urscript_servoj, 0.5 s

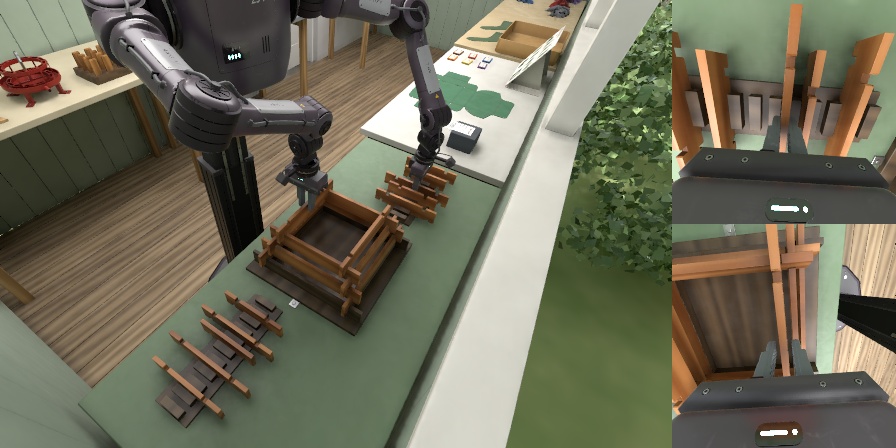R joints 81 5 -115 104 -67 -15 84, 306 26 172, 0 0 -100, -97 -24 0, 22. L joints 69 61 -123 72 -37 4 -60, 396 475 47, 0 0 -100, 24 -97 0, 9. Torso joints 930. Base. Camera 854 -426 850, -47 50 -73, 69 72 5
servoj([1.4067, 0.0844, -2.0036, 1.8108, -1.1717, -0.2705, 1.4645]) # right
rq_move(203) # right
servoj([1.2044, 1.0714, -2.1528, 1.2637, -0.6542, 0.0656, -1.0441]) # left
rq_move(234) # left
set_torso([0.930])
set_base([0.000, 0.000, 0.0000])

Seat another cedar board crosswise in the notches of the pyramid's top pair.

servoj([1.5476, 0.2289, -2.0059, 1.9702, -1.1700, -0.1958, 1.1921]) # right
servoj([1.4173, 1.2420, -2.1019, 1.5942, -0.8971, -0.0690, -0.9831]) # left
rq_move(254) # left
set_base([0.000, 0.000, -0.0005])
